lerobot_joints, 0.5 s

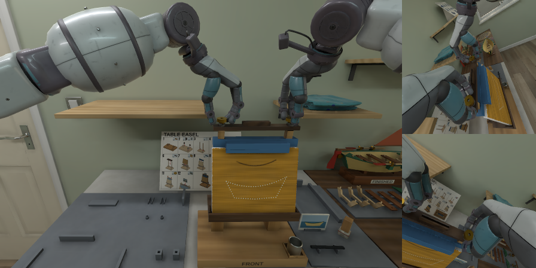R joints 149 53 -93 103 80 -86 56, 757 -260 1255, 0 -3 -100, 99 -12 0, 34, tips 21 31 153, 34 85 154, 8 86 154. L joints 135 28 -78 86 105 -73 -5, 758 -58 1251, 2 1 -100, -39 92 0, 35, tips 22 -31 153, 34 -86 155, 9 -86 155. Torso joints 397. Base. Head 0 20. Camera 241 0 1389, 94 0 -34, 0 -100 0
{"right_j1.pos": 148.9, "right_j2.pos": 53.4, "right_j3.pos": -93.0, "right_j4.pos": 103.3, "right_j5.pos": 79.5, "right_j6.pos": -86.2, "right_j7.pos": 55.7, "right_grip.pos": 28, "right_thumb_x.pos": 21.3, "right_thumb_y.pos": 31.3, "right_thumb_z.pos": 152.8, "right_index_x.pos": 34.1, "right_index_y.pos": 85.2, "right_index_z.pos": 154.0, "right_middle_x.pos": 8.4, "right_middle_y.pos": 85.8, "right_middle_z.pos": 154.0, "left_j1.pos": 135.2, "left_j2.pos": 27.7, "left_j3.pos": -78.1, "left_j4.pos": 86.1, "left_j5.pos": 104.7, "left_j6.pos": -72.7, "left_j7.pos": -5.2, "left_grip.pos": 30, "left_thumb_x.pos": 21.8, "left_thumb_y.pos": -30.5, "left_thumb_z.pos": 153.1, "left_index_x.pos": 33.6, "left_index_y.pos": -86.3, "left_index_z.pos": 154.6, "left_middle_x.pos": 8.6, "left_middle_y.pos": -86.2, "left_middle_z.pos": 154.6, "t1.pos": 397.3, "forward.pos": 0.0, "left.pos": 0.0, "turn_left.pos": 0.0, "pan.pos": 0.0, "tilt.pos": 20.1}

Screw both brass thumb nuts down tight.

{"right_j1.pos": 141.0, "right_j2.pos": 56.0, "right_j3.pos": -84.5, "right_j4.pos": 93.0, "right_j5.pos": 105.2, "right_j6.pos": -75.4, "right_j7.pos": -3.6, "right_grip.pos": 30, "right_thumb_x.pos": 21.3, "right_thumb_y.pos": 30.4, "right_thumb_z.pos": 152.9, "right_index_x.pos": 34.0, "right_index_y.pos": 86.3, "right_index_z.pos": 154.9, "right_middle_x.pos": 9.4, "right_middle_y.pos": 86.0, "right_middle_z.pos": 154.1, "left_j1.pos": 145.2, "left_j2.pos": 26.7, "left_j3.pos": -89.1, "left_j4.pos": 96.4, "left_j5.pos": 82.0, "left_j6.pos": -77.8, "left_j7.pos": 56.5, "left_grip.pos": 29, "left_thumb_x.pos": 21.6, "left_thumb_y.pos": -30.5, "left_thumb_z.pos": 153.0, "left_index_x.pos": 33.3, "left_index_y.pos": -85.9, "left_index_z.pos": 154.5, "left_middle_x.pos": 8.6, "left_middle_y.pos": -86.0, "left_middle_z.pos": 154.6, "t1.pos": 397.2, "forward.pos": 0.0, "left.pos": 0.0, "turn_left.pos": 0.0, "pan.pos": -0.1, "tilt.pos": 20.1}
